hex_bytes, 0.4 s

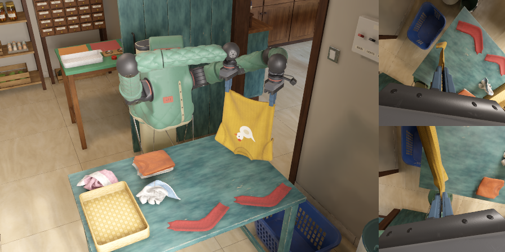R 194 894 1755, -1 100 0, -63 -1 -78, 5. L 393 892 1599, 0 100 0, -62 0 -78, 4. Base. Camera 1282, 0 54 84, 100 1 0

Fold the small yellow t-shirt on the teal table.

8935708067FC7FAA62F008567DA7FB808801A6AF9A800800800
